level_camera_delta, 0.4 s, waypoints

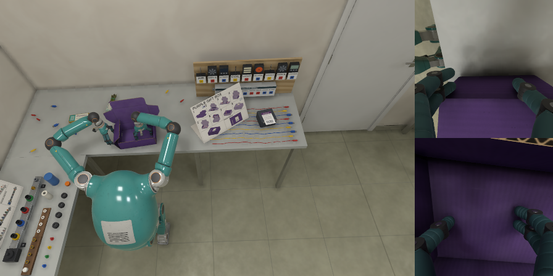R -535 1627 1102, -1 100 -1, -95 -1 -32, 88, tips 0 -53 145, 12 52 146, -12 52 146. L -749 1574 1057, 21 98 -4, -3 5 100, 86, tips 0 52 146, 12 -51 147, -12 -51 147. Base. Camera 1646, -3 83 55, 100 4 0

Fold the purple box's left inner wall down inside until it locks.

R501518500498500499485t500506501i500499500m500502501 L518480511467494470501t500500499i500500500m500500500 B500500500
